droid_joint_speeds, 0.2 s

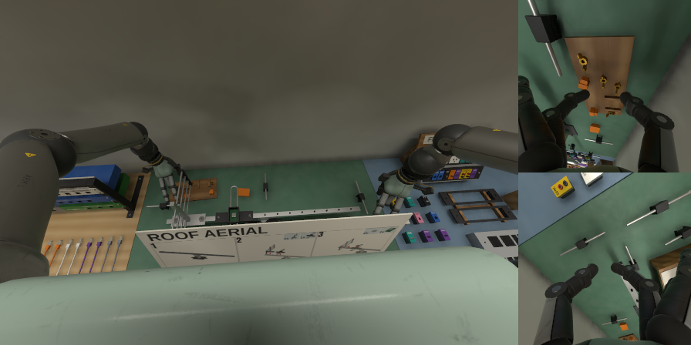R joints 92 79 -122 106 -61 -8 -43, 389 -475 184, 0 0 -100, -92 39 0, 18, tips 0 -19 145, 23 102 129, 0 17 147, -23 101 131. L joints 75 31 -126 49 -45 34 -63, 569 327 73, -13 -27 -95, 99 -6 -12, 45, tips 0 33 145, 23 -102 129, 0 -30 146, -23 -103 129. Torso joints 933. Base. Camera 124 -6 845, 52 -3 -85, -7 -100 0

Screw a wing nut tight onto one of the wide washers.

[-0.01, -0.01, 0.00, -0.01, 0.01, 0.00, 0.00, 0.85, 0.000, 0.000, 0.000, 0.000, 0.000, 0.000, 0.000, 0.000, 0.000, 0.000, 0.000, 0.000, -0.04, -0.25, 0.00, -0.13, -0.33, -0.17, -1.46, 0.64, 0.000, 0.000, 0.000, 0.000, 0.000, 0.000, 0.000, 0.000, 0.000, 0.000, 0.000, 0.000, 0.004, 0.000, 0.000, 0.00]
